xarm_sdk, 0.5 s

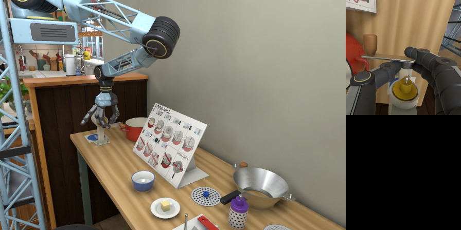R 334 111 158, 0 -1 -100, -99 -12 0, 19, tips 0 -16 176, 30 11 178, 0 27 180, -30 126 155. Camera -10 -1066 592, 52 80 -30, 84 -54 3
arm.set_servo_cartesian([333.9, 111.3, 158.1, 179.8, -0.4, -83.4])
arm.set_gripper_position(108)
arm.move_thumb(0.0, -15.9, 176.1)
arm.move_index(30.3, 10.6, 178.1)
arm.move_middle(0.0, 26.9, 179.5)
arm.move_ring(-30.3, 126.2, 155.3)

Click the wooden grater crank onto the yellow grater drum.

arm.set_servo_cartesian([332.7, 125.2, 158.2, 179.8, -0.3, -83.7])
arm.set_gripper_position(25)
arm.move_thumb(0.0, -3.7, 171.3)
arm.move_index(30.3, 11.0, 178.0)
arm.move_middle(0.0, 9.7, 174.4)
arm.move_ring(-30.3, 126.2, 155.2)
